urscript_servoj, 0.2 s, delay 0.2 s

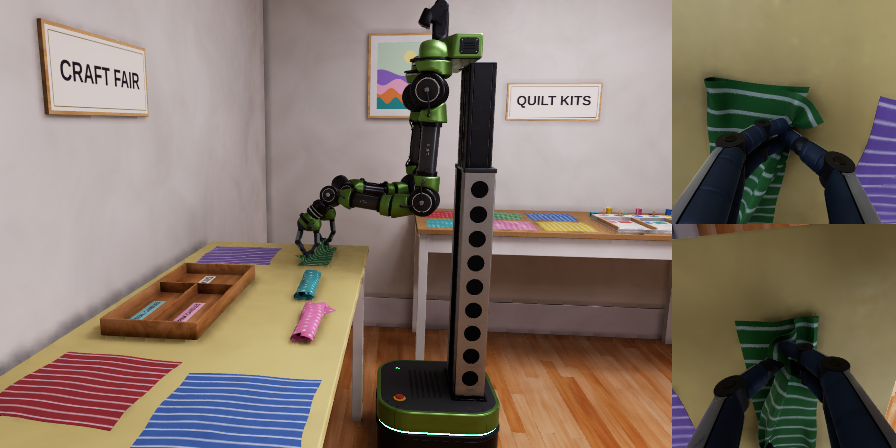R joints -29 -3 102 -21 -64 -146, 466 -45 847, 0 1 -100, -100 3 0, 0, tips 0 -6 147, 12 5 148, -12 7 148. L joints -14 -5 101 -14 -53 -160, 517 142 839, 10 0 -99, 99 4 10, 0, tips 0 4 145, 12 -4 146, -12 -6 146. Torso joints 689. Base. Camera 251 2167 1326, 8 -98 -18, -100 -8 1
servoj([-0.5135, -0.0591, 1.7862, -0.3729, -1.1251, -2.5417]) # right
rq_move(255) # right
set_thumb([0.000, -0.006, 0.147]) # right
set_index([0.012, 0.005, 0.148]) # right
set_middle([-0.012, 0.007, 0.148]) # right
servoj([-0.2361, -0.0803, 1.7638, -0.2499, -0.9174, -2.7894]) # left
rq_move(255) # left
set_thumb([0.000, 0.004, 0.145]) # left
set_index([0.012, -0.004, 0.146]) # left
set_middle([-0.012, -0.006, 0.146]) # left
set_torso([0.689])
set_base([0.000, 0.000, 0.0000])

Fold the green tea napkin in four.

servoj([-0.5166, -0.0703, 1.7940, -0.3751, -1.1258, -2.5384]) # right
rq_move(254) # right
set_thumb([0.000, 0.015, 0.136]) # right
set_index([0.012, -0.011, 0.140]) # right
set_middle([-0.012, -0.009, 0.140]) # right
servoj([-0.2372, -0.0844, 1.7661, -0.2517, -0.9193, -2.7880]) # left
rq_move(254) # left
set_thumb([0.000, -0.012, 0.137]) # left
set_index([0.012, 0.008, 0.140]) # left
set_middle([-0.012, 0.007, 0.141]) # left
set_base([0.000, 0.000, -0.0001])
